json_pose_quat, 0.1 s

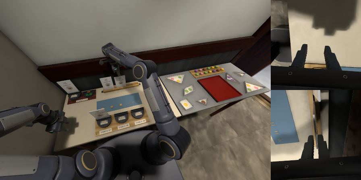R 631 -32 202, 4 -14 -99, 100 0 4, 8. L 317 362 127, 0 0 -100, 100 -2 0, 36. Base. Camera 45 -18 727, 58 -16 -80, -26 -97 0
{"right": {"position": [0.631, -0.032, 0.202], "rotation": [0.067, 0.707, 0.703, -0.036], "gripper": 0.008}, "left": {"position": [0.317, 0.362, 0.127], "rotation": [0.002, -0.716, -0.698, 0.000], "gripper": 0.036}, "base": [0.000, 0.000, 0.000]}

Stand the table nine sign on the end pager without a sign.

{"right": {"position": [0.632, -0.032, 0.201], "gripper": 0.046}, "left": {"position": [0.318, 0.362, 0.127]}}
